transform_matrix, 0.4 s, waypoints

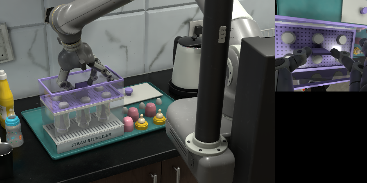R 584 323 210, 33 -16 -93, 23 -94 25, 44, tips 0 -35 176, 30 95 176, 0 32 178, -30 95 176. Base. Camera -810 524 874, 86 -25 -44, -27 -96 1
matrix: 0.915 0.231 0.331 0.584 0.296 -0.942 -0.161 0.323 0.275 0.245 -0.930 0.210; gripper: 0.044; thumb: 0.000 -0.035 0.176; index: 0.030 0.095 0.176; middle: 0.000 0.032 0.178; ring: -0.030 0.095 0.176
base: 0.000 0.000 0.000

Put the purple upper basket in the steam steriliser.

matrix: 0.914 0.231 0.332 0.584 0.296 -0.941 -0.161 0.324 0.275 0.245 -0.929 0.211; gripper: 0.055; thumb: 0.000 -0.040 0.176; index: 0.030 0.112 0.167; middle: 0.000 0.037 0.178; ring: -0.030 0.111 0.167
